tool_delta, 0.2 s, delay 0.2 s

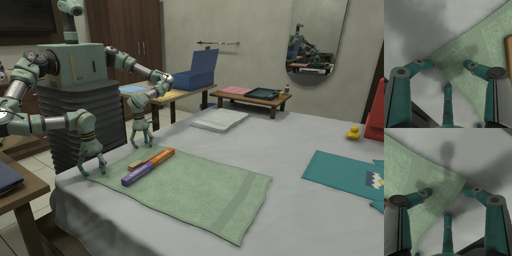R -427 580 939, 12 99 -7, -85 14 51, 69, tips 0 -43 146, 37 21 146, -37 21 146. L -264 580 1211, 11 99 -7, 85 -13 -52, 69, tips 0 43 147, 37 -21 146, -36 -21 146. Base. Camera 597, 0 37 93, 100 0 0

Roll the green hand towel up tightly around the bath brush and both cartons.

R500485505500500500501t500500500i499501502m499501502 L501515506499500500502t500500500i500499502m498498502 B500500500
